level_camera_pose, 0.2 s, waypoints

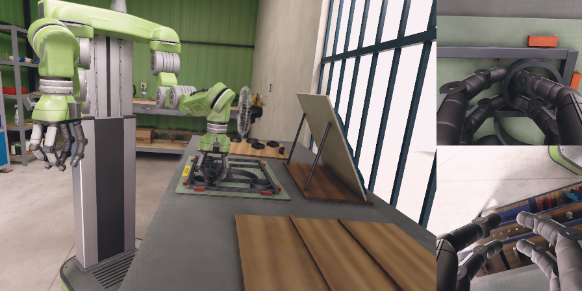R -338 189 591, 0 100 0, 28 0 96, 17, tips 18 -16 147, 18 17 147, -18 16 146, -18 -16 146. L -1 287 824, -3 100 0, -100 -3 -1, 4, tips 17 10 146, 18 -10 146, -18 -10 146, -18 12 146. Base. Camera 314, 1 21 98, 100 -7 0
R415547398500600500528500596017t500500500i500500500m500500500r500500500 L500572456497600500400497499004t500500500i500500500m500500500r500500500 B500500500

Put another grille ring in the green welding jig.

L500572456497600500400497499008t501503499i500497499m500499499r500503499
